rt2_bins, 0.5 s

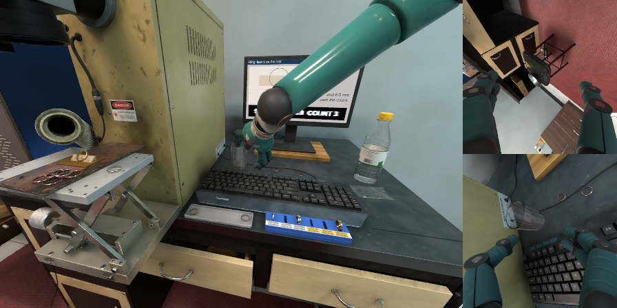R 581 -390 839, 65 -28 -71, -75 -35 -56, 71, tips 0 -44 145, 12 44 146, -12 44 146. L 94 322 613, 82 -8 -57, -41 61 -68, 126, tips 0 75 145, 12 -74 147, -12 -74 147. Base. Head -34 23. Camera 184 -52 1055, 76 -52 -39, -57 -82 0

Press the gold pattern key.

0 128 128 111 128 128 128 111 128 128 128 128 128 128 128 128 128 128 128 128 128 128 128 0 128 128 128 128 128 128 128 128 128 128 128 128 128 128
